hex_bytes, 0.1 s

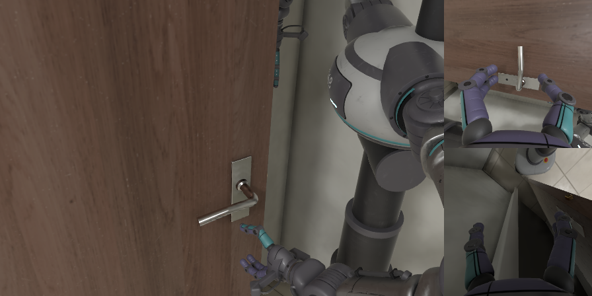R 100 456 910, 0 100 0, 1 0 -100, 83, tips 0 -50 96, 8 49 97, -8 49 97. L 40 571 535, -63 25 73, -11 -97 23, 50, tips 0 31 96, 8 -30 97, -8 -30 97. Camera 1609, 0 58 81, 100 0 0

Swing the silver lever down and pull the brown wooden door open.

done
